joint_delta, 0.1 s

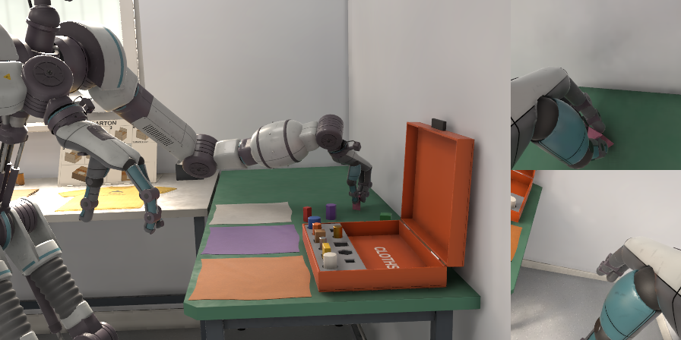R joints 86 81 -68 141 50 -71 64, 538 -297 223, 0 0 -100, 100 1 0, 119, tips 21 -14 152, 30 130 154, 6 130 155. L joints 43 45 -3 86 11 -89 64, 704 682 43, 0 -1 -100, -35 -94 0, 8, tips 22 -42 153, 30 -71 154, 5 -69 155. Torso joints 469. Camera 1138 -1027 461, -41 89 -18, 91 42 -4

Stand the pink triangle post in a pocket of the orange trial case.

Rt500500500 L500500500500500500500492t500493498i500505499m500504498
